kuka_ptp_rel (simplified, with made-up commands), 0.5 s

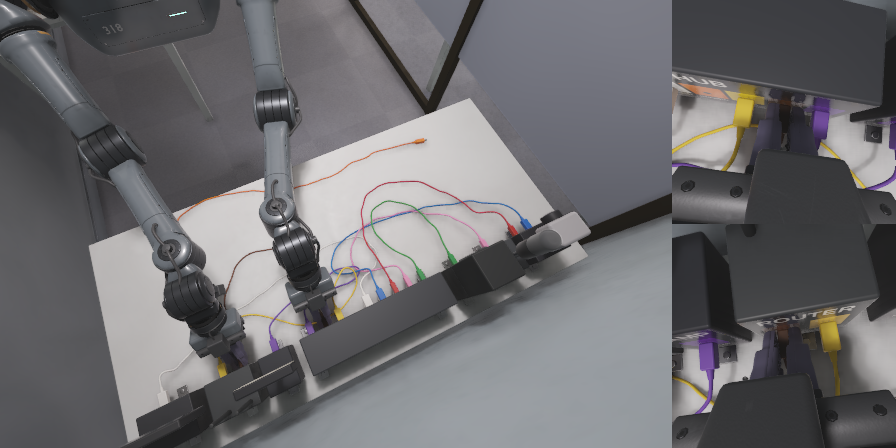R joints 49 -13 -12 45 14 -55 0, 789 -57 57, 64 6 -77, 8 -100 -1, 11. L joints 42 -7 -12 58 19 -61 -1, 772 145 57, 64 4 -77, 7 -100 1, 11. Torso joints 368. Base. Camera 812 149 794, -31 13 -94, 35 94 2

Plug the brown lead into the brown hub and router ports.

R: PTP_REL {A1 0.12, A2 -0.01, A3 -0.08, A4 -0.24, A5 0.08, A6 0.26, A7 0.08}
R: GRIP(25.7)
L: PTP_REL {A1 0.01, A2 -0.01, A3 -0.10, A4 0.02, A5 0.08, A6 -0.05, A7 0.03}
L: GRIP(22.0)
